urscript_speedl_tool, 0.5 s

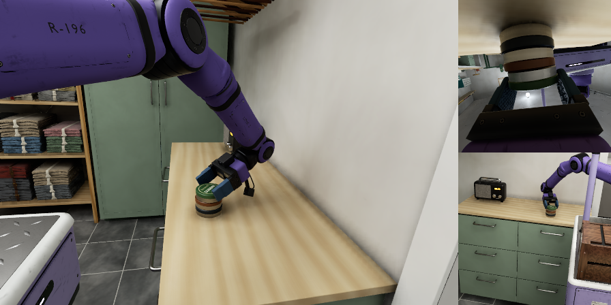R -38 284 590, -72 48 -51, 59 3 -80, 73. Camera 360, 2 30 95, 100 -5 0

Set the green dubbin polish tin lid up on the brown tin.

speedl(in_tool([0.001, -0.001, 0.000, 0.00, 0.00, 0.00]), a=5)
rq_move(0)
